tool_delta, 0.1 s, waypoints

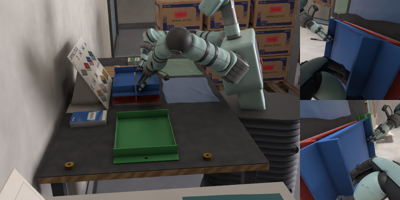R -82 544 1724, -51 86 -4, 6 0 -100, 26, tips 12 20 104, 17 58 105, 4 59 105. L -64 544 1430, -51 86 -3, 6 0 -100, 26, tips 13 -20 104, 18 -59 106, 4 -59 105. Base. Camera 1444, -1 39 92, 100 3 0

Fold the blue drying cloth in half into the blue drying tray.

R499500494501500501503t500498500i500502500m500502500 L501501494500499501503t500502500i500498500m500498500 B500500500
